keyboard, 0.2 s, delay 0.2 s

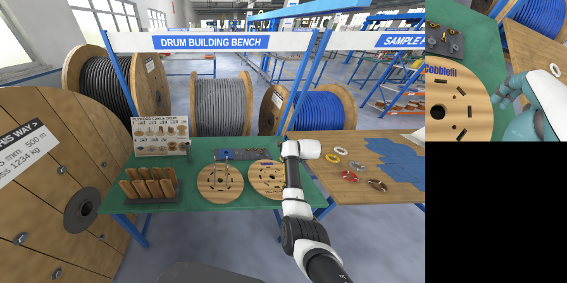R 406 563 503, 0 100 -1, 48 1 87, 53, tips 15 13 124, 23 81 125, 6 81 125, -10 40 66, -22 39 59. Base. Head 12 39. Camera 1564, 0 63 78, 100 0 0

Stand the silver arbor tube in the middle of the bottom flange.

-
